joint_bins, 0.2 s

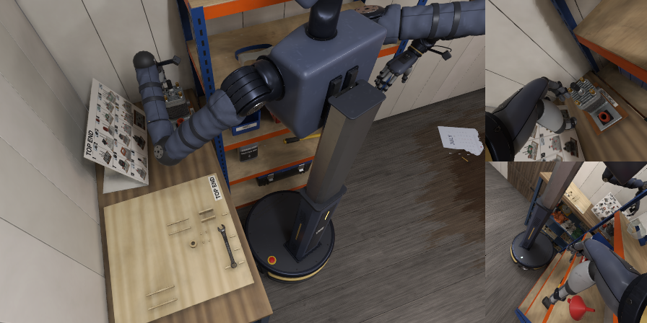R joints 72 143 -118 115 124 -70 -132, 16 -466 242, 0 0 -100, 13 99 0, 96, tips 15 -12 123, 21 106 124, 4 106 125, -13 107 122, -28 104 102. L joints 24 42 -11 105 51 -81 -2, 548 302 290, -1 0 -100, -92 40 1, 44, tips 15 -17 124, 24 -76 125, 7 -77 125, -10 -40 66, -21 -39 59. Torso joints 933. Base. Camera -417 558 1135, 47 -30 -83, -58 -81 -4

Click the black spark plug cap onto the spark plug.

128 128 128 128 128 128 128 255 128 128 128 128 128 128 128 128 128 128 128 128 128 128 128 109 142 144 141 142 131 123 117 128 128 128 128 128 128 128 128 128 128 128 128 128 128 128 128 128 128 128
